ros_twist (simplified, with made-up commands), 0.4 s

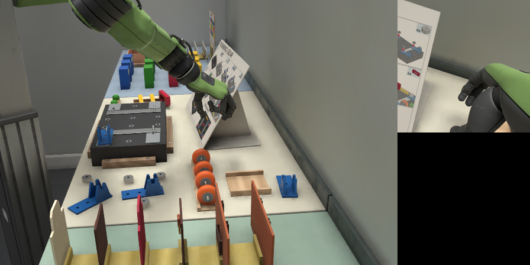R 327 -382 147, 18 21 -96, 75 -66 0, 42, tips 15 18 124, 24 75 125, 7 75 125, -10 40 66. Base. Camera -369 -1236 566, 55 73 -39, 79 -61 -3

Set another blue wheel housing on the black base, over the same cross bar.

twist: {linear: {x: 0.033, y: -0.090, z: -0.028}, angular: {x: -0.15, y: -0.03, z: 0.00}}
gripper: {position: 0.042}
thumb: {thumb_x: 0.000, thumb_y: 0.000, thumb_z: 0.000}
index: {index_x: 0.000, index_y: 0.000, index_z: 0.000}
middle: {middle_x: 0.000, middle_y: 0.000, middle_z: 0.000}
ring: {ring_x: 0.000, ring_y: 0.000, ring_z: 0.000}
cmd_vel: {linear: {x: 0.000, y: 0.000}, angular: {z: 0.000}}
